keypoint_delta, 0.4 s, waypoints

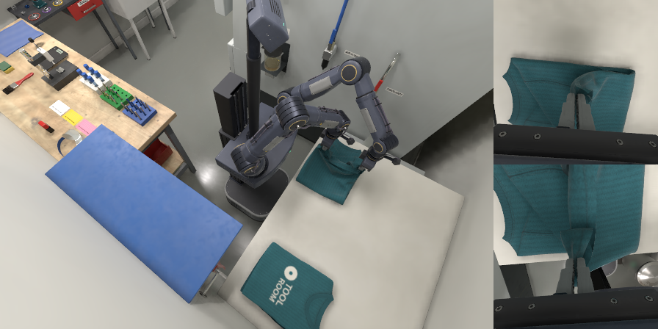R 370 1026 566, 1 100 -1, -58 0 -82, 4. L 532 1026 451, 1 100 -2, -57 -1 -82, 3. Base. Camera 2055, -3 91 42, 100 3 0

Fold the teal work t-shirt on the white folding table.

R529554543509500500503501493 L525555548513499499508499492 B500500500
